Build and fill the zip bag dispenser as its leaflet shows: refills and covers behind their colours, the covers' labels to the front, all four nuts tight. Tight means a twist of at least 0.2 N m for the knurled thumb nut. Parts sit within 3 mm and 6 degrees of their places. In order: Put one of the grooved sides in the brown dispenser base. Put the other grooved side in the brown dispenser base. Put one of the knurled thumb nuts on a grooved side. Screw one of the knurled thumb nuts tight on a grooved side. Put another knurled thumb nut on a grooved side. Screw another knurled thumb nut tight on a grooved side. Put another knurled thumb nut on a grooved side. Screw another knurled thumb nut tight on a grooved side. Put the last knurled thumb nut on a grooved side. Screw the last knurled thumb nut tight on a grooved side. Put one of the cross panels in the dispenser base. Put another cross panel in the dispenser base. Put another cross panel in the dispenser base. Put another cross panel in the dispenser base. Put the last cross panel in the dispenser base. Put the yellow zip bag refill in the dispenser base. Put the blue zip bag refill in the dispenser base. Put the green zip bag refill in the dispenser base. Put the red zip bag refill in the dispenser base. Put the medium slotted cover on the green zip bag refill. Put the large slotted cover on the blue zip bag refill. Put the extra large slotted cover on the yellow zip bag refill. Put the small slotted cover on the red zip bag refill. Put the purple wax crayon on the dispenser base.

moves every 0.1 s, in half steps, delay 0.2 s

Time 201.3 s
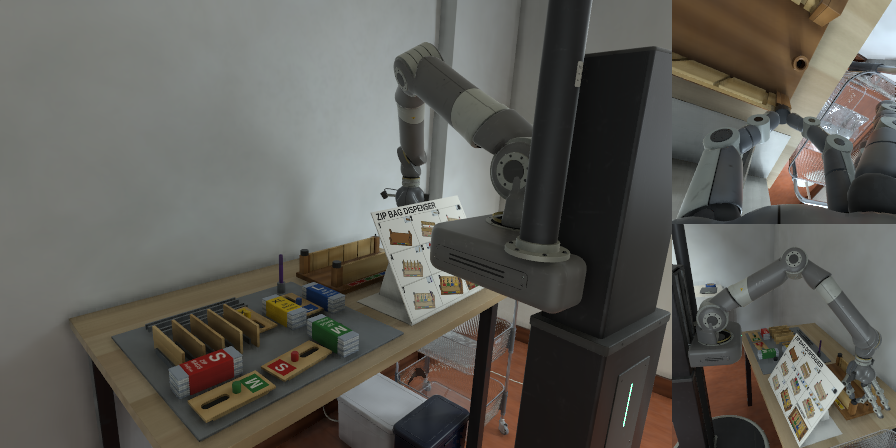C514 R565594604502600505542495591008t500482675i530617663m500513677r470620661e552468522

R497522497498544499500t500508497i500496502m500487495r500494505
R497522497497548500500t500509497i500497502m500486495r500496503
R498520499497550500500t500510497i500497502m500484494r500497502
R498520499498548499500t500510496i500497502m500483493r500499500
R497520497500542500500t500511496i500497502m500482493r500499501
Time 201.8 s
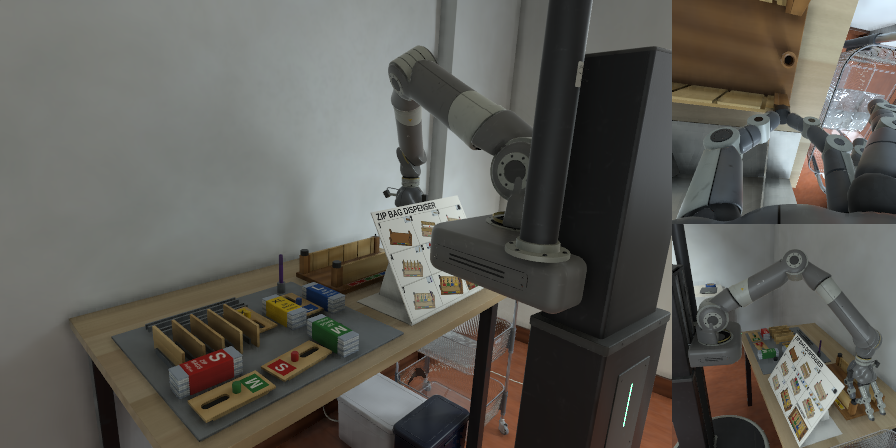C514 R566594604503600504571495570007t500482675i530612667m500513677r470612667e547472521

R497522497500538500500t500511496i500497502m500481492r500497502
R497520497497534500500e479528501
R497520497497528500500t500510496i500497502m500479491r500499501
R497520497500518500500t500511496i500497502m500478490r500498501
hold
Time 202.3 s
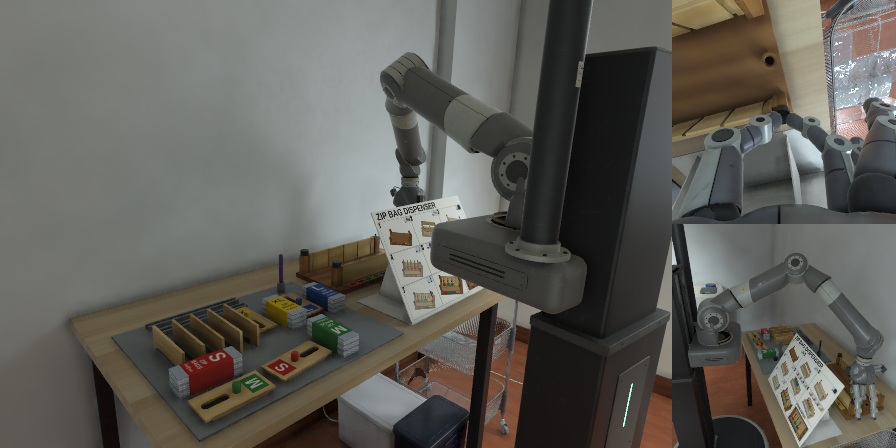C514 R566594604504600502592496540005t500485674i530608669m500513677r470608670e543476520

Rt500512495i500497502m500476489r500499500
Rt500513495i500497502m500475488r500498501
R497520497498504499500t500514494i500497502m500474487r500496502
R497520497497532500500
R498520499497558500500t500515494i500497501m500472486r500495502
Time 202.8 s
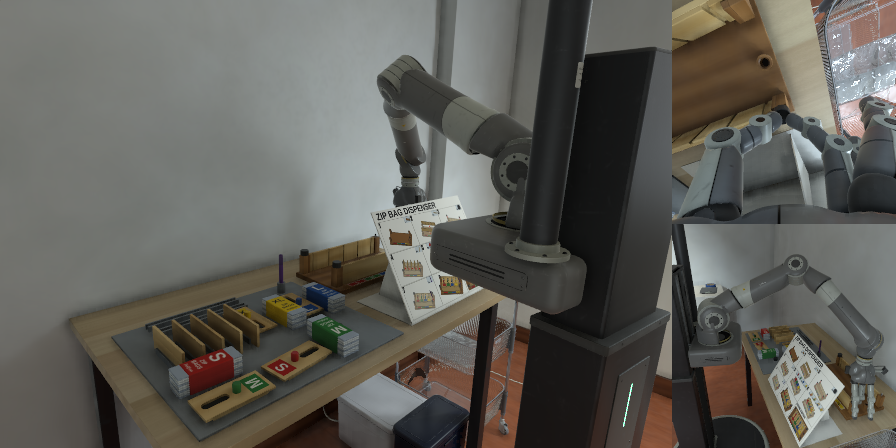C514 R566594604504600503594495535004t500485674i530603672m500513677r470606671e542476520

R497520497498544499500t500516493m500471485r500495502
R496520499t500517493i500497501m500470485r500496502
R498520499500504500500i500497501m500469484r500497502
Rt500518492i500497502m500468483r500497502
hold
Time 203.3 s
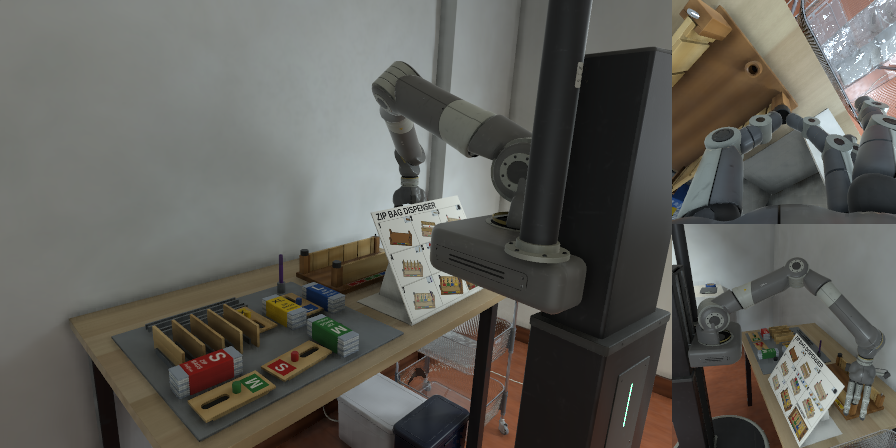C514 R566594604504600501600495506004t500485674i530599674m500513677r470599674e539479519

R497520500498502499500
R497520500498518499500i500498501r500498501
R498520499498532499500
R498520499500524500500
hold
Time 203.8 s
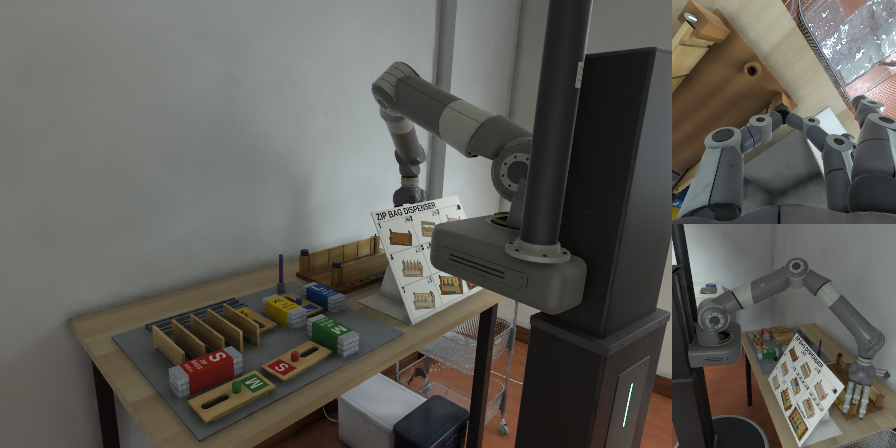C514 R566594604504600500600496497004t500485674i530596676m500513677r470596676e538481519

hold
R497516500
R498510499498498499500t500511495i500507496m500478489r500507496
R498506499t500497500i500517491m500497498r500517491
R498502499498492499500t500488502i500524485m500511501r500522487
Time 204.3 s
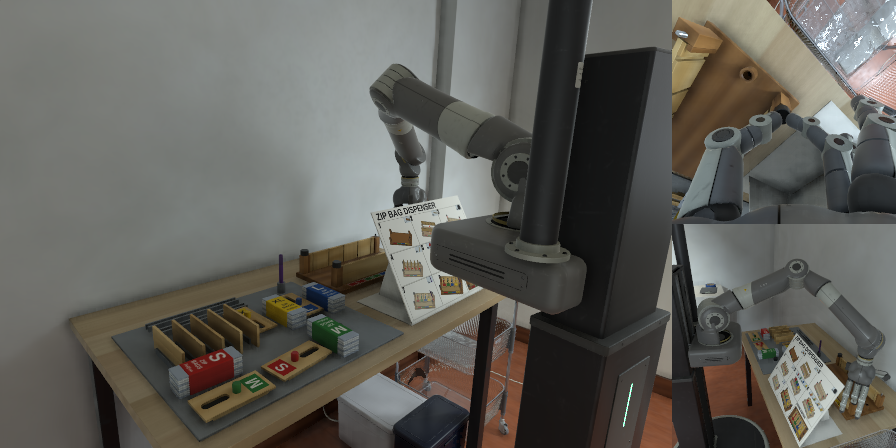C514 R566594604504600500599496490004t500485674i530596676m500513677r470595676e538481519

R496498499500458500500t500486502i500520486m500514501r500519487
R496496499500422500500t500485503i500513489m500514502r500511491
R500496500500402500500t500491502m500506501r500508493
R500498500500396500500t500498500
R500500500500392500500i500503497e541466507
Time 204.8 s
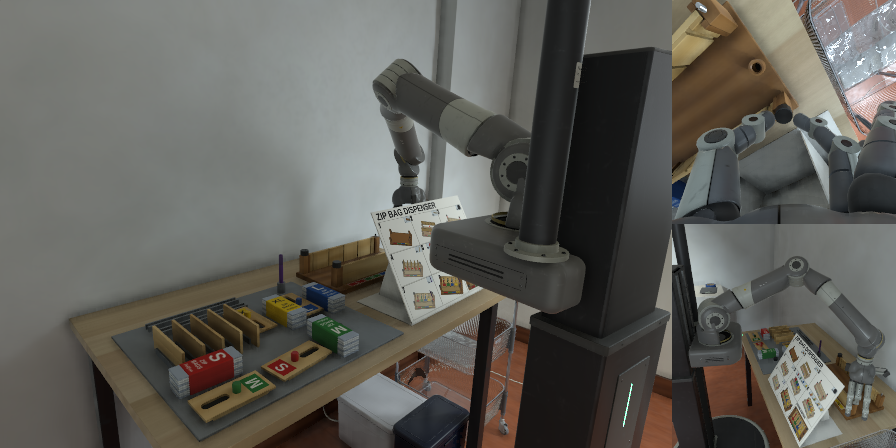C514 R565594604504600502595495530031t500472676i530622659m500526678r470620660e543475519

R498500499500398500500i500503497
R501498498500434500500t500501500
R503498500500472500500
Ri500503497
hold
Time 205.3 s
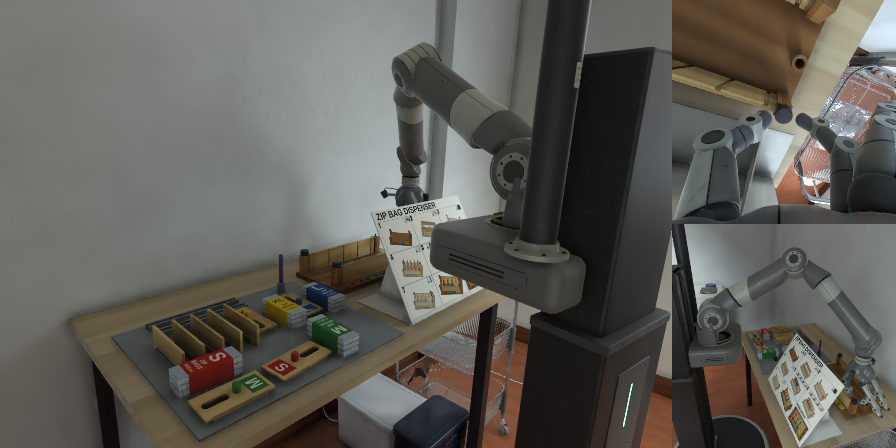C514 R565593604502600505542495590032t500471676i530620661m500527678r470624657e552468521

Ri500503497
R500500500i500503497
Rt500504500i500506495m500495500
R499502502t500505500m500494500
R499504502t500505500m500494500
Rt500505500i500503497m500494500
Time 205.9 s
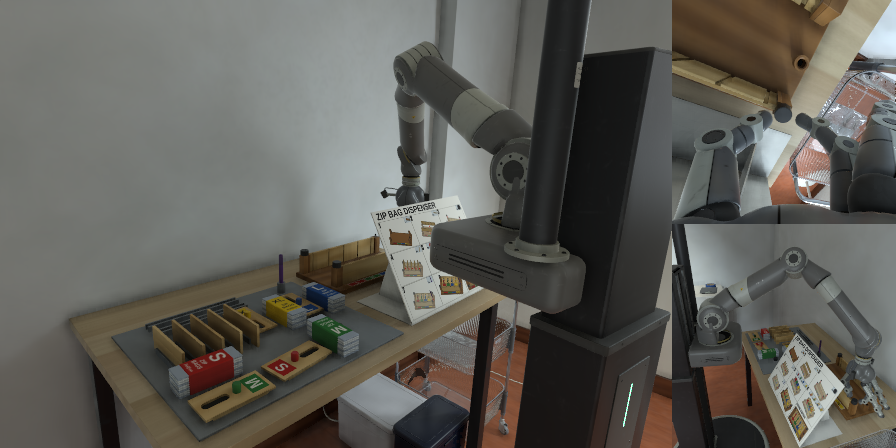C514 R565593604502600504542495591027t500473676i530620661m500524678r470624657e552468521

Rt500505500m500494500
Rt500505500m500494500
R498500499t500505500m500494500
Rt500501500m500498500
Rt500505498i500502498m500490496r500498502
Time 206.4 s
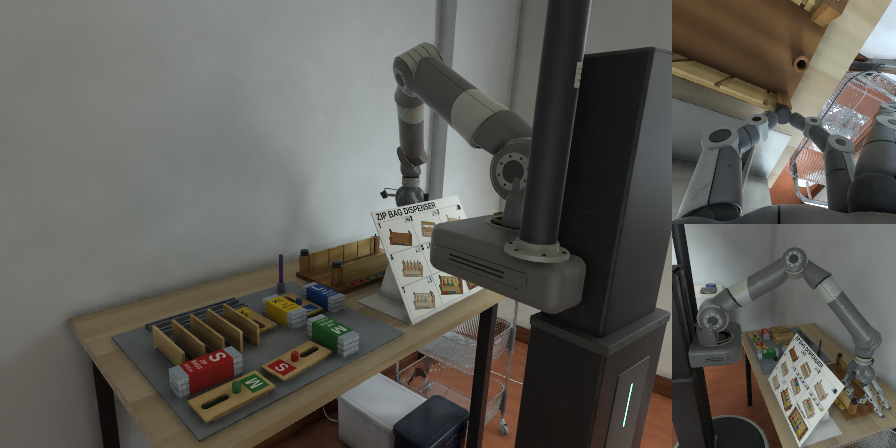C514 R565594604502600504542495591012t500480676i530622660m500516679r470624657e552468521

R500502500t500506498i500500499m500488496r500495504
R500504500t500507498i500499501m500488496r500494505
R498508499i500499501m500488495r500494505
R498514499t500505498m500488494r500494505
R498518499t500505498i500499501m500486494r500494504
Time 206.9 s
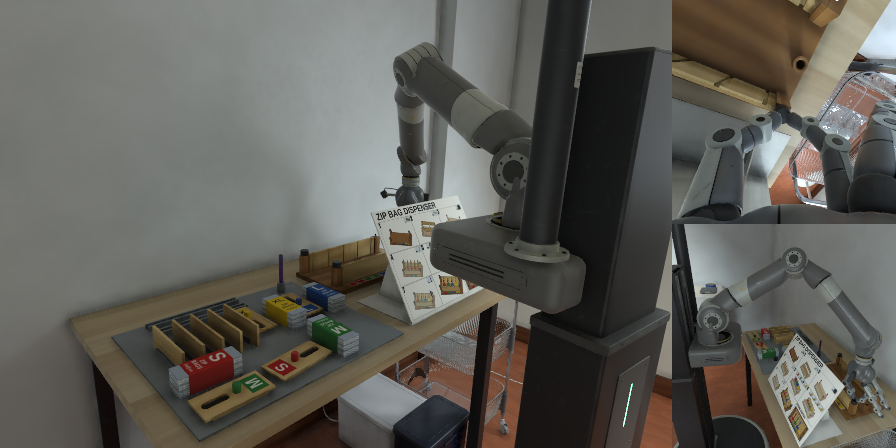C514 R565593604502600505542495591004t500485674i530618663m500513678r470619662e552468521

R498522499500502500500t500506498
R498522499500516500500t500507498i500498501m500484493r500497502
R498522499497534500500i500498501m500483492r500497502
R498522499497544500500t500508497i500498501m500482492r500496503
R497522497500548500500t500509497i500494504m500481492
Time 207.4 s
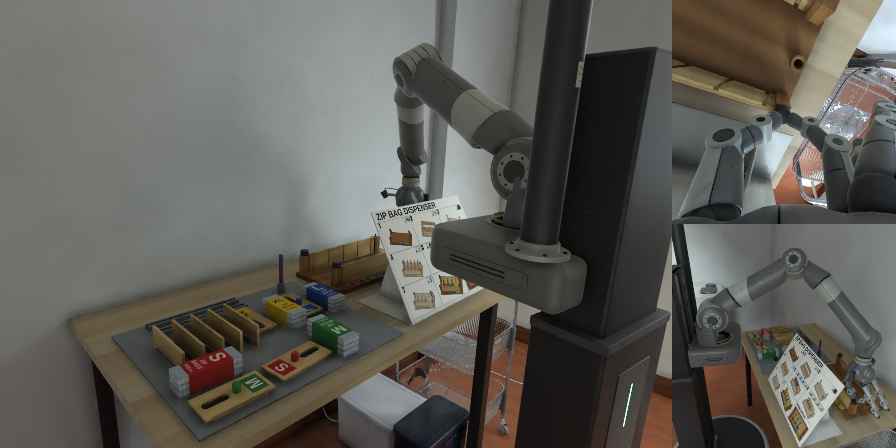C514 R565594605502600504553495585004t500485674i530616664m500513678r470612667e550470521

R497522497500550500500i500493505m500480491r500497502
R497522497498548499500t500510496i500493505m500479490r500497502
R497522497498542499500t500511496i500494503m500477490r500497502
R497522497498538499500t500512495i500496502m500476488r500497502
R497522497500534500500i500496502m500475488
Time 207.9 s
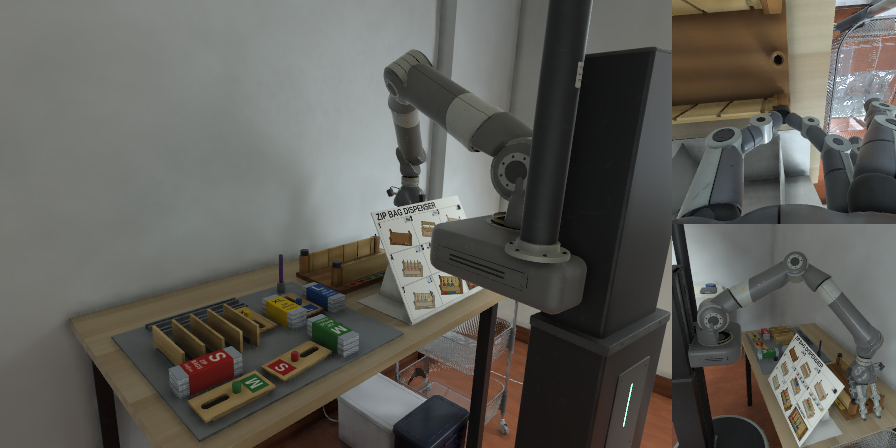C514 R565594604503600503584496554004t500486674i530607670m500513678r470607670e545474520

R497522497500528500500t500513494i500497502m500474487r500498501
R497522497498518499500
Rt500515494i500497502m500472486r500498501
Ri500497502m500471485r500497501
Rt500516493i500497502m500470484r500497502
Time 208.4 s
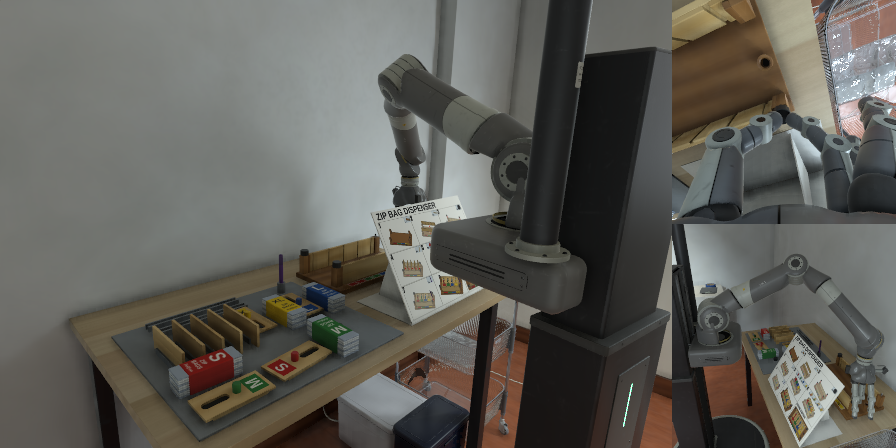C514 R566594604504600502593495535004t500486674i530603673m500513678r470604672e543476520

R497522497499504502500t500517493i500497501m500469484r500496502
R497522497499532502500t500517492m500468482r500496502
R497522497498558499500t500518492i500498501m500467482e472538500
R496522499498544499500i500497501r500497501e476534501
hold
R497522500
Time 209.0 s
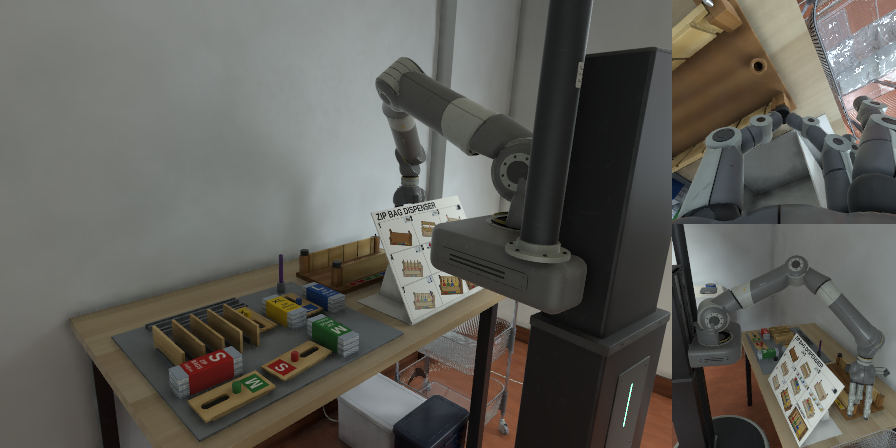C514 R566594604505600501599495509004t500486674i530598675m500513678r470598675e539479519

R496522499i500499501r500498501
R497522500500504500500
R497522500499520502500
R497522500497532500500
R497522500498524499500
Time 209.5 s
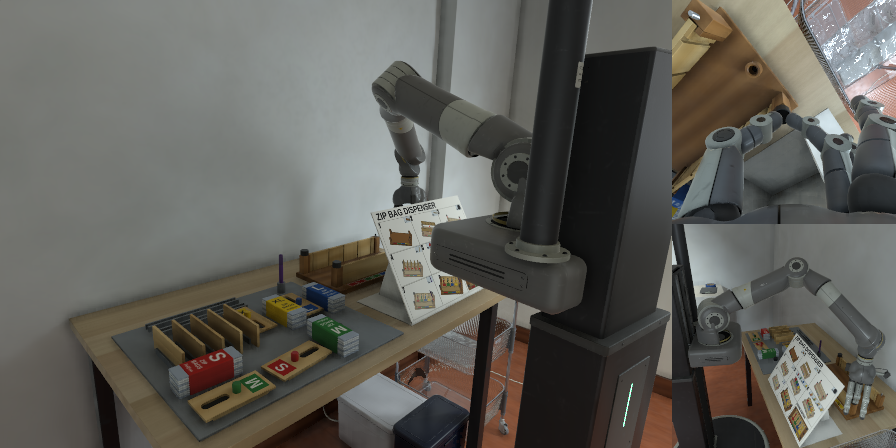C514 R566594604504600501600496503004t500486674i530595676m500513678r470595676e539480519

hold
hold
R497518500r500501500
R498512499t500511495i500508496m500477488r500508496
R498508499500500500500t500497500i500517491m500497497r500519490
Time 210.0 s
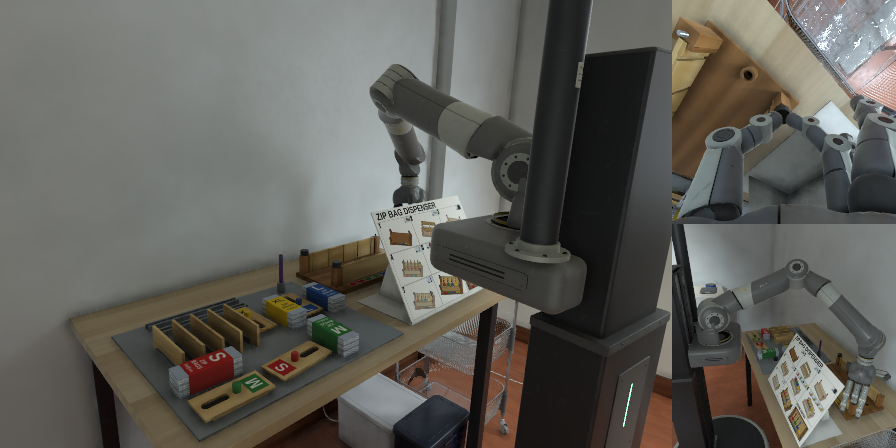C514 R566594604504600500599496490004t500486674i530595676m500513678r470594676e538481519

R498502499500492500500t500487502i500527482m500512500r500523485
R497500500500460500500t500485502m500514500r500520485
R496498499500424500500t500485502m500514501
R498496499500404500500t500494501i500505495m500506501r500510491
R500498500500394500500
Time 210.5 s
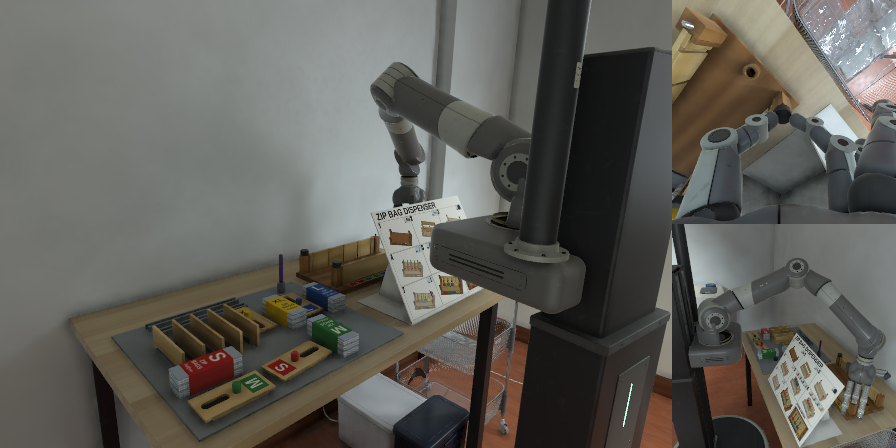C514 R565594604504600501599496512025t500475675i530621660m500523677r470616664e541477519

R502498501500392500500t500501500i500502499m500499500r500508493
R501498498500400500500m500499500r500505496e539470506
R501500498500434500500r500504496
R498500499500472500500r500501499
R499500502500492500500
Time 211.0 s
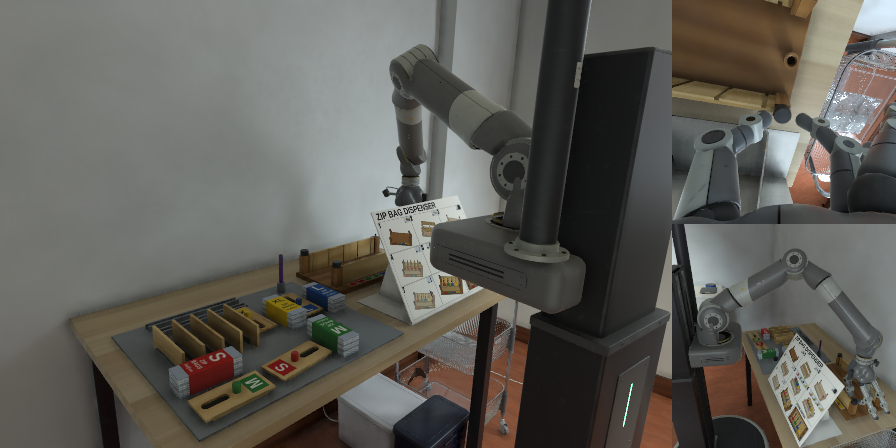C514 R565593604502600504548495588032t500471676i530625656m500526678r470624657e551468521

R500500500
hold
hold
R502502501t500504500m500496500
R503504500t500505500m500495500
Rt500505500m500495500
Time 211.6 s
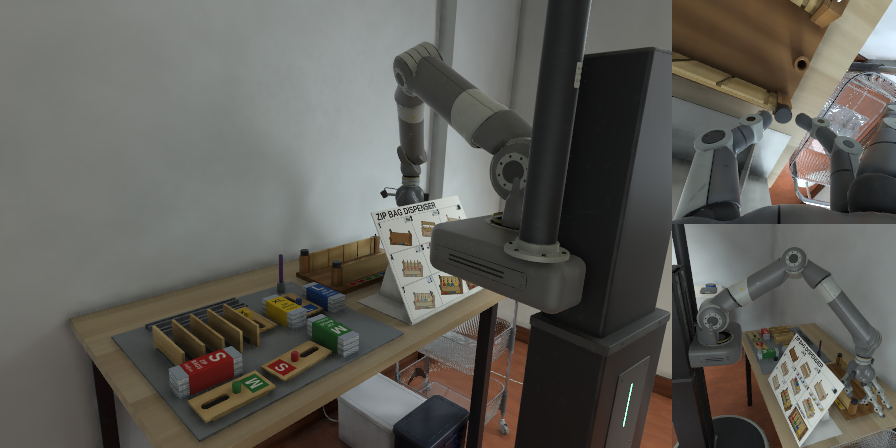C514 R565593604502600504541495591031t500472676i530625657m500526678r470625657e552468521

Rt500505500m500495500
Rt500505500m500495500
Rt500505500m500495500
R497500500t500505500m500495500
Rt500505500m500495500
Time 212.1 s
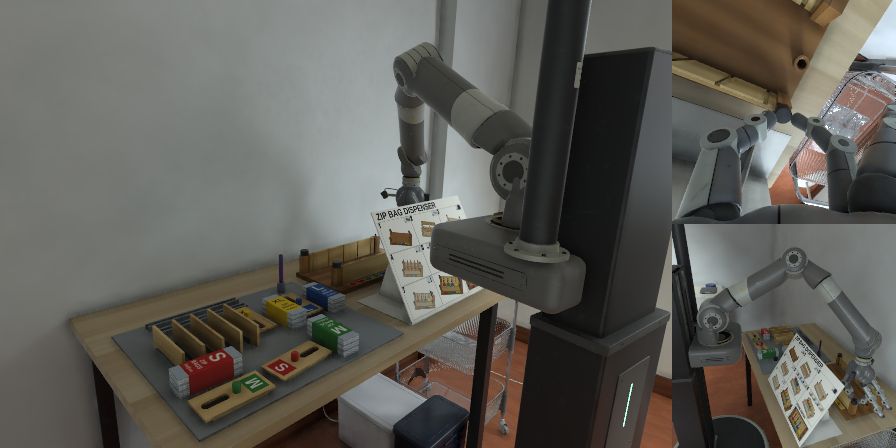C514 R565594604502600504541495591016t500479676i530625657m500518678r470625657e552468521

R500502500t500499500m500495500
Rm500494500
R501508498m500494500
R500516497m500493499
R500522497t500505498i500499501m500492496r500499501
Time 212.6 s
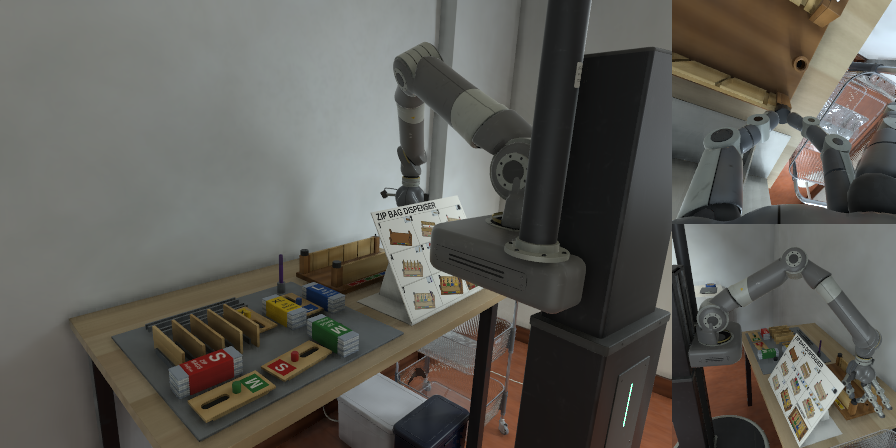C514 R565594605502600505541495591009t500480676i530625657m500513679r470625657e552468521

R498526496497502500500t500514495i500496504m500480491r500495504
R498526493497518500500t500522491i500493506m500469484r500493506
R499524494497534500500t500524490i500491508m500466482r500493506
R499526494497544500500t500519491i500491507r500492506
R499526494497550500500i500493505r500492506
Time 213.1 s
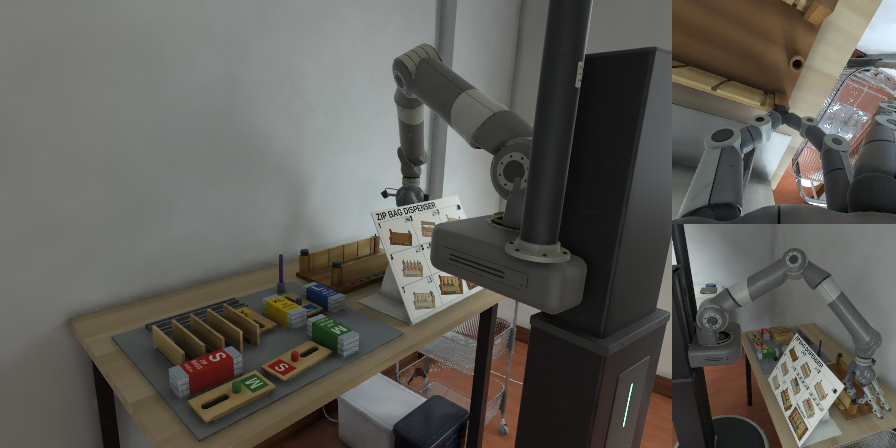C514 R565594605502600505553495585003t500485674i530617664m500511677r470619662e550470521

R498526493497552500500i500494504r500492506
R498526493496550499500i500494504r500492505
R501526493496546499500i500494504r500492505
R499526492498542499500
R493522489497536500500t500511496m500471484r500494503
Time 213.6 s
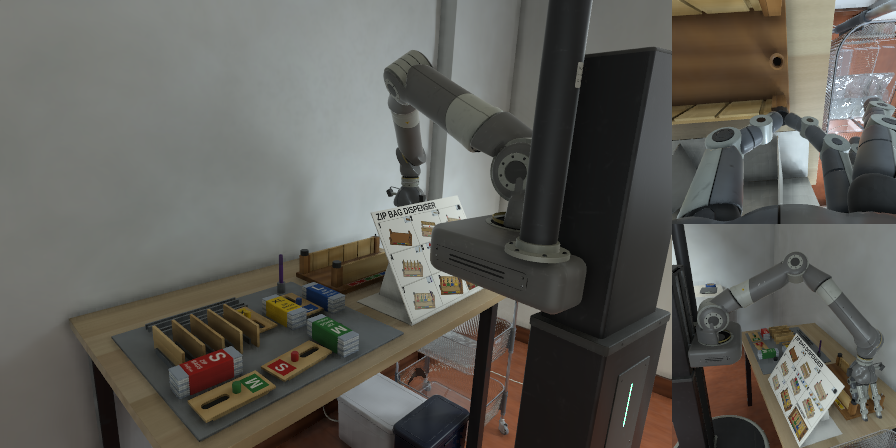C514 R566594606504600503584495554000t500491671i530607671m500508676r470606671e545474521

R493522489497530500500
R493522489497518500500t500495505i500520485m500504502r500522484
Rr500524483
Rt500495505
Rt500495505
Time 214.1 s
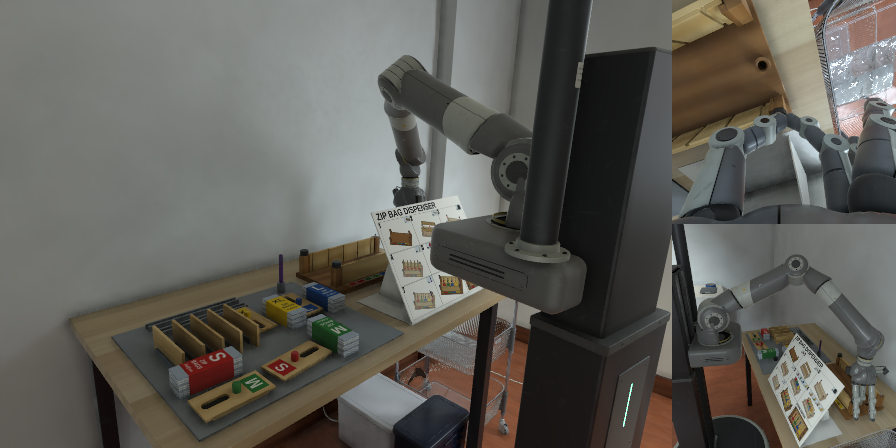C514 R566594605504600503593495536000t500494671i530619662m500513678r470619662e543476520

Rt500484506m500504500
R501516493t500474506m500512500
R501510493497498500500t500470506
R496504492t500464506
R492502494497492500500t500466506
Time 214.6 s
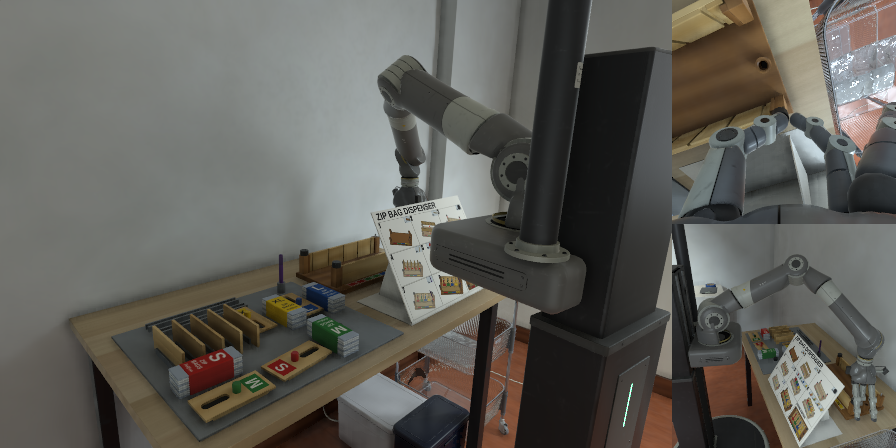C514 R566594605504600503593495536012t500488671i530624657m500523678r470625657e543476520

R493504497498462499500t500478503
R498496499500428500500t500502500
R503494500500410500500t500512499e533470504
R503498500500408500500t500512499
R498500499500438500500t500508499
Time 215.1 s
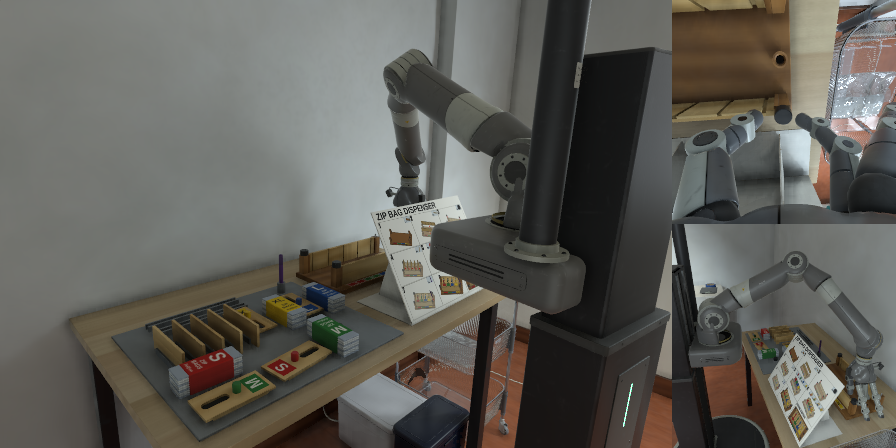C514 R565593604503600504566495575039t500464677i530625657m500526678r470625657e548471520

R500498500500474500500
R500500500500492500500
hold
hold
hold
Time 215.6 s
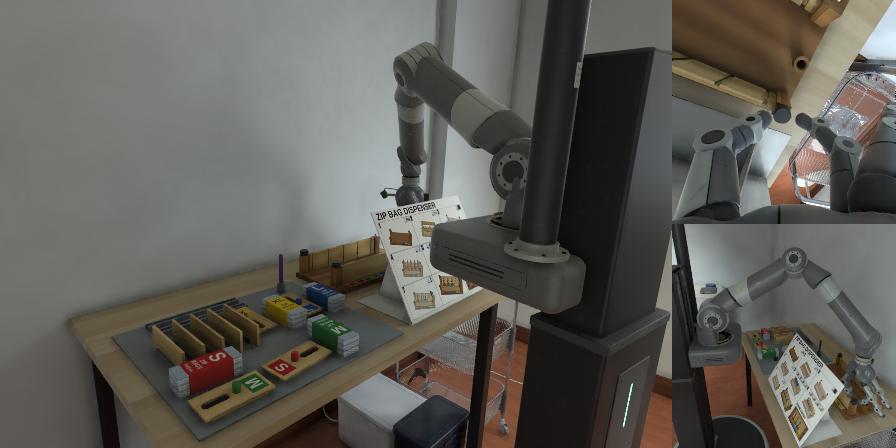C514 R565594604502600504541495591032t500471676i530625657m500526678r470625657e552468521

R498502499t500504500m500495500
R498504499t500505500m500494500
R498502499m500494500
Rt500505500m500494499
R498500499t500505500m500494499
Rt500505500m500494500
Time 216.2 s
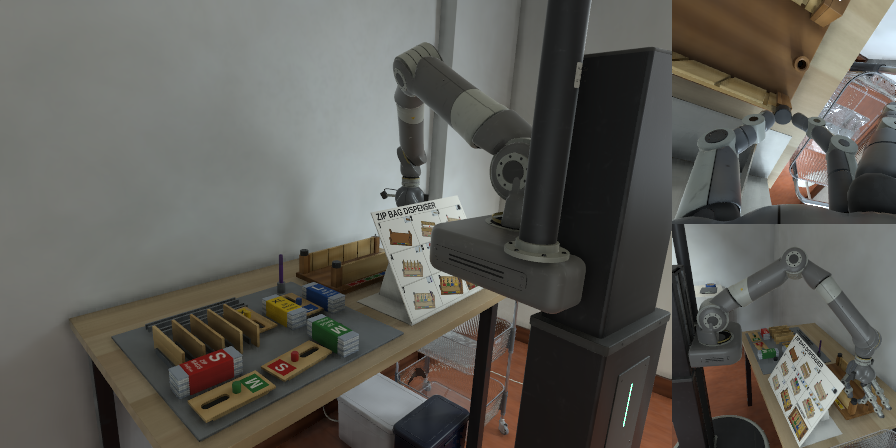C514 R565594604502600504541495591020t500476676i530625657m500519678r470625657e552468521

Rt500505500
Rt500505500m500501500
R500502500t500503499m500493497r500499501
R500504500t500505498i500498502m500489496r500496504
R500508500t500505498i500496503r500494505
R500514500t500506498i500495504m500489496
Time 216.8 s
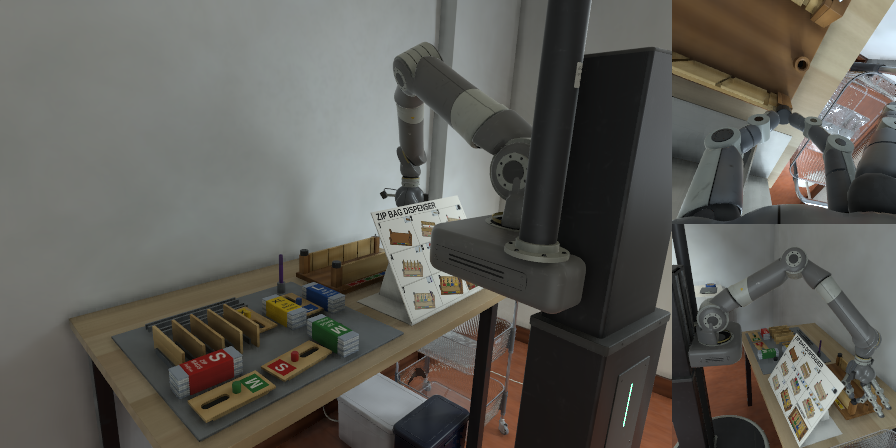C514 R565594604502600504541495591010t500482676i530625657m500515678r470624657e551468521

R498520499t500506498i500496504m500488496r500496503
R498526499500504500500t500507497i500493505m500487495r500495504
R498526499497518500500i500493505m500486495r500494505
R498526499497534500500t500508497i500494504m500485495r500494504
R500526497498544499500t500508497i500495503m500484494r500497502
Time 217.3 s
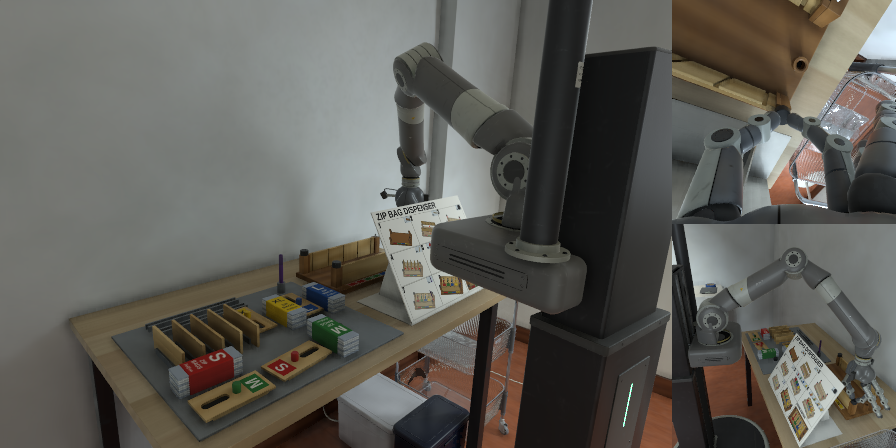C514 R565594604502600505544495590007t500483675i530616664m500514677r470616664e551469521

R501526496498550499500
R501526496497550500500t500508498i500496503m500482493r500497502
R500526497500548500500
R500526497500546500500t500509497i500497502m500480491r500496502
R498526499498542499500t500510497i500497502m500479491r500496502
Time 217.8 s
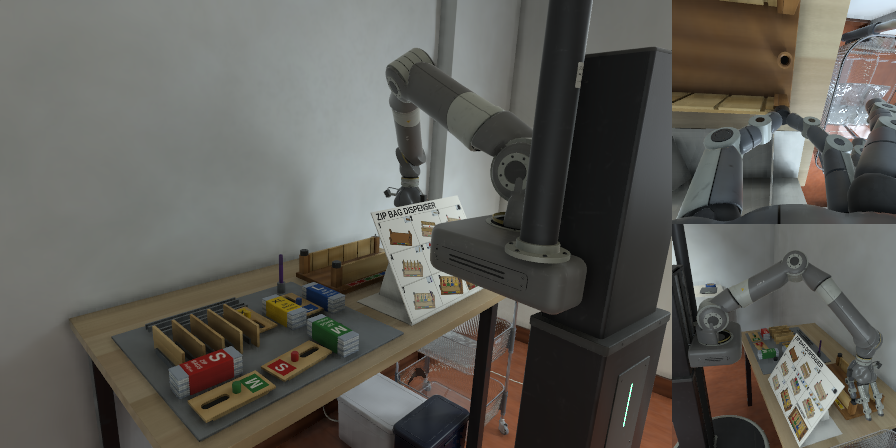C514 R565594604503600503576496564005t500485673i530609668m500513677r470611668e546473520

R498526499498536499500t500511497i500497502m500478490r500496502
R496526499498530499500t500511496i500497502m500477489r500497502
R496528499498518499500t500512496i500497502m500475489r500497502
Rt500513495i500497501m500474488r500497502
R496528499500504500500
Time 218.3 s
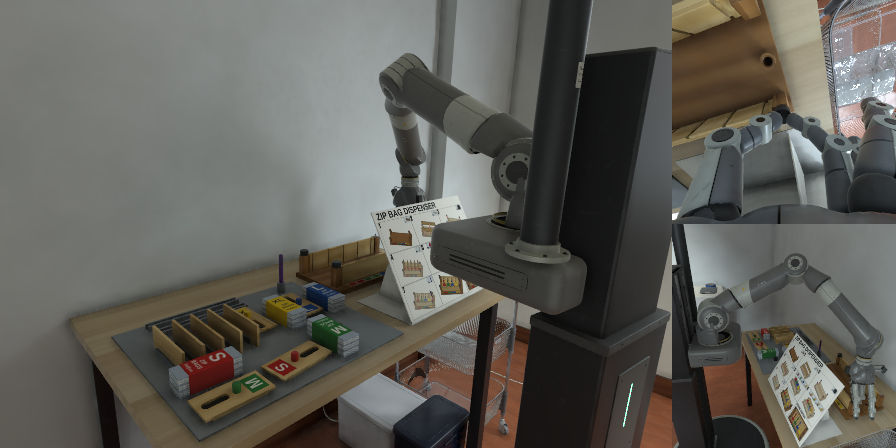C514 R565594604504600502593496537005t500486673i530605671m500514677r470605671e543476520

Rt500514494i500497501m500472486r500497501
hold
R496526499t500515494i500498501m500471486r500498501
R496520499t500508497i500505498m500480491r500505497
R496514499t500495501i500516490m500499498r500517490
R496504499t500486502i500519487m500512500r500520487
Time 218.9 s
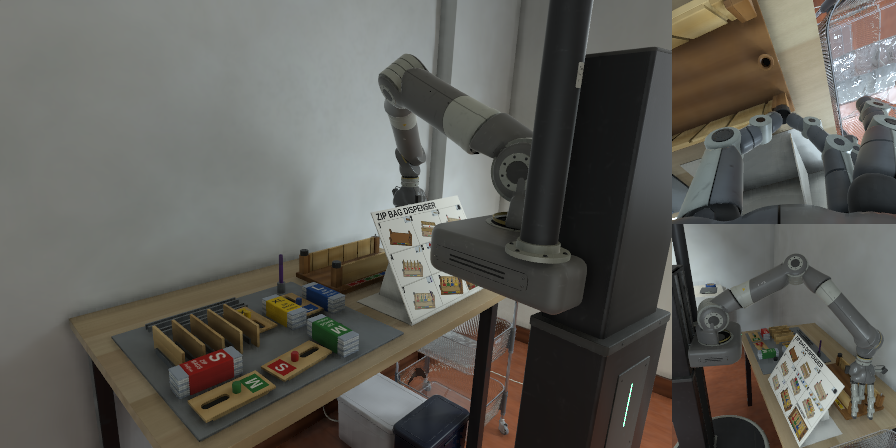C514 R565594604504600502593496537005t500486673i530601673m500514677r470601673e543475520

R496490499t500484503i500516489m500514501r500516489
R497460500t500484503i500510492m500513502r500509492e494486488
R502428501t500493501i500505496m500506501
R503402500500502500500t500498500m500501500
R500384497498504499500t500501500r500502499
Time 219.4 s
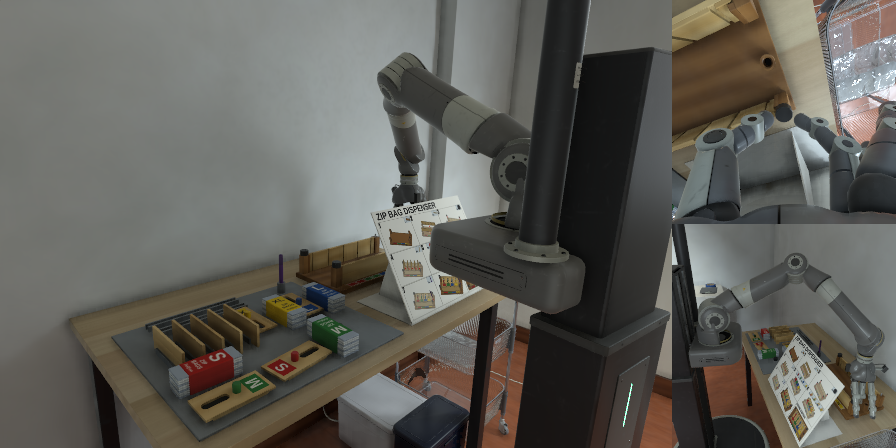C514 R565588604504600502593496536033t500471676i530623658m500527678r470622659e542472517

R491380482497508500500
R482386462496514499500
R470400438494518498500
R460416419493520499500
R452434403493522499500
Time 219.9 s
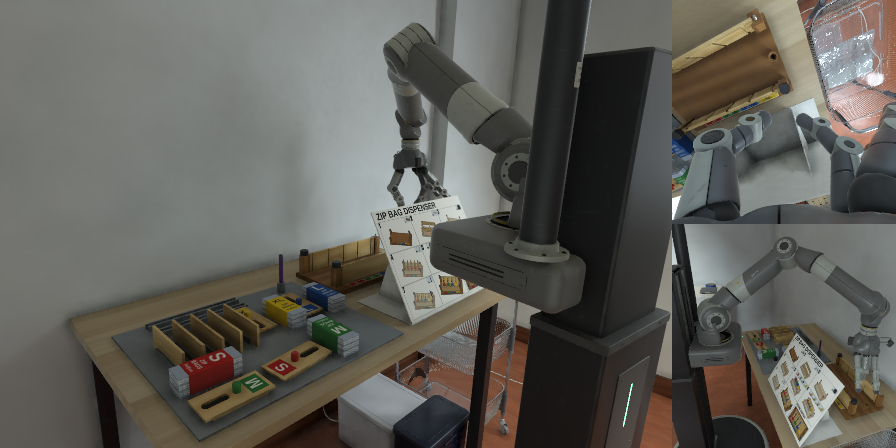C514 R562557598504600501596496528033t500471676i530624657m500527678r470625657e544456503

R450448396493522499500e487456408
R447462391493522499500e490462404
R446472388492522501500e495466407
R446482388492522501500e501470409
R447490391493522499500
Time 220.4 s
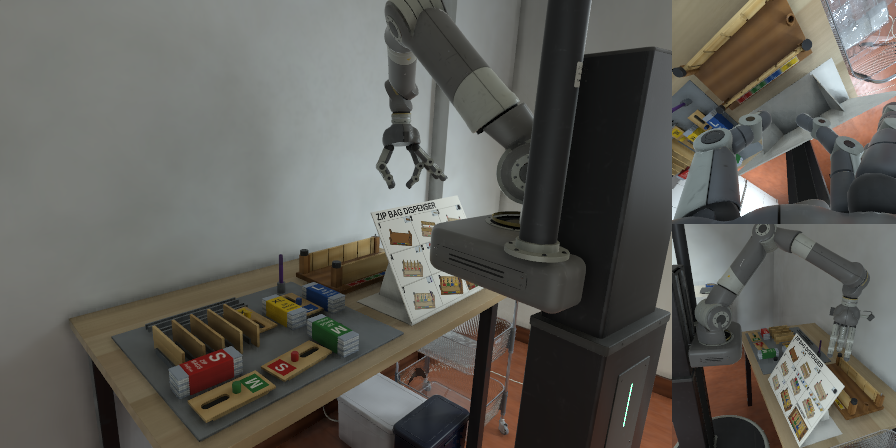C514 R549542571503600496600497507033t500471676i530624657m500527678r470625657e542443476

R447498391493522499500
R446504388492524501500e529474423
R446510388493524502500e551464436
R450516390493522502500e573458454
R448524392493522502500e564468459
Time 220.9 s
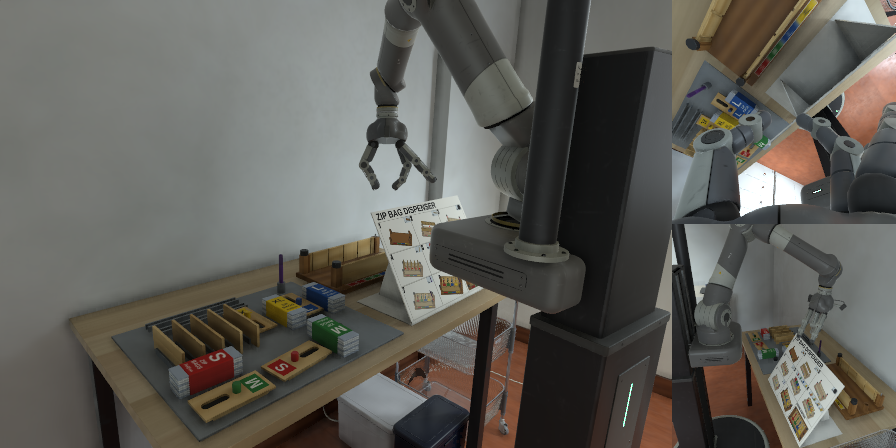C514 R535540540501600491599498485033t500471676i530624657m500527678r470625657e549435454

R447530391493524502500e534488451
R447538391494524501500e509500443
R448548392496522502500e495508442
R453558398495522503500
R456568405495522503500
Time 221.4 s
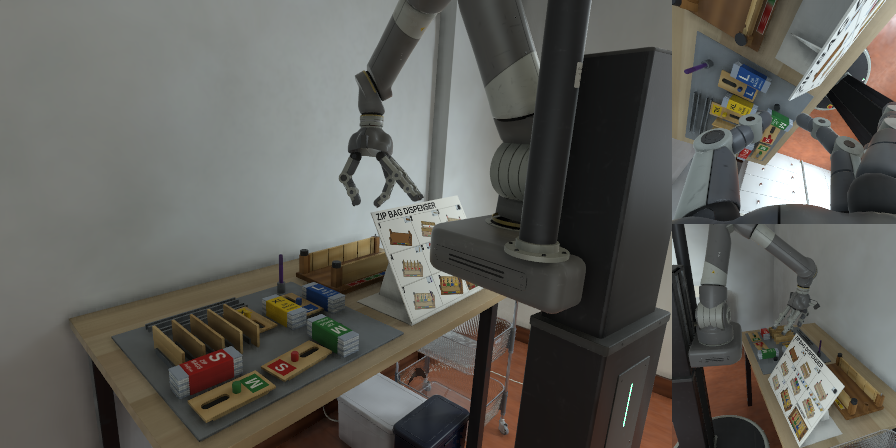C514 R520549510497599487593499464033t500471676i530624657m500527678r470625657e557432439

R460580416496522505500
R465594423496522505500
R472604439496520505500
R479614455496518505500
R487614474497514503500
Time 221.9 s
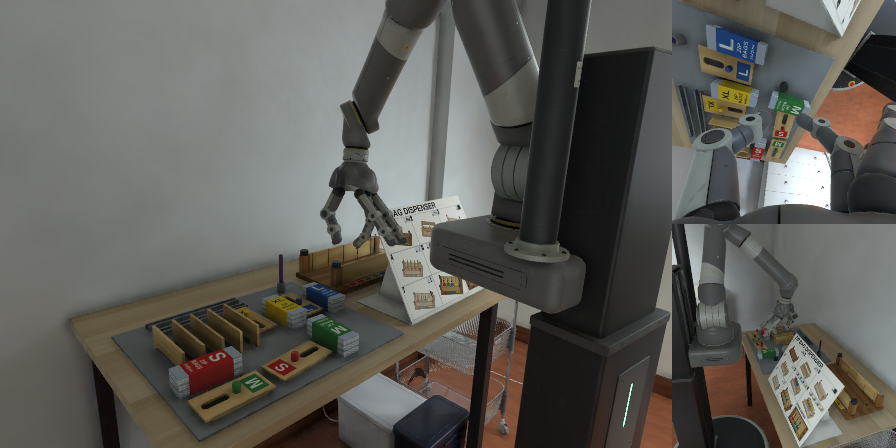C514 R509571486491599485583499445033t500471676i530624657m500527678r470625657e545441427

R496610489499510504500
R500588497499506504500
R502558501
R500532503
R499514502
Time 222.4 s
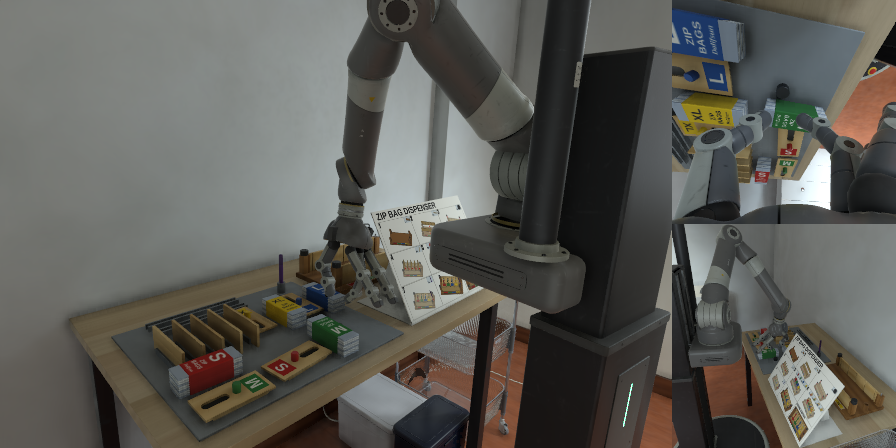C514 R507598481488598484577499436033t500471676i530624657m500527678r470625657e527456429

R500504503
R500502500
hold
hold
hold
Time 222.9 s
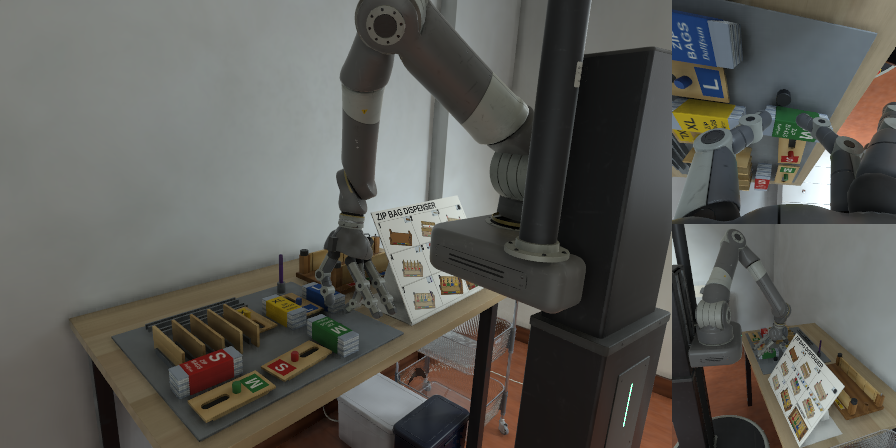C514 R507601481487598485577500436033t500471676i530624657m500527678r470625657e525457430

hold
hold
R503500500
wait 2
R498514499508500493500
R497530497518498487500
